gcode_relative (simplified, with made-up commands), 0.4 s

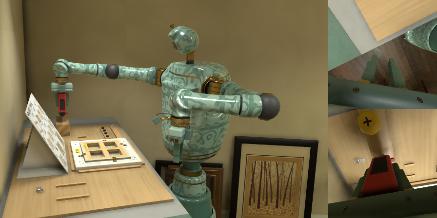R 571 -487 1067, 0 1 -100, -99 17 0, 42. L 365 398 1044, 0 0 -100, -77 -63 0, 24. Base. Camera 944 1240 1450, -50 -83 -22, -86 51 5

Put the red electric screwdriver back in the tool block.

T1 G91 G1 X-0.6 Y0.2 Z-8.6 A0.0 B0.0 C0.0 S31.6
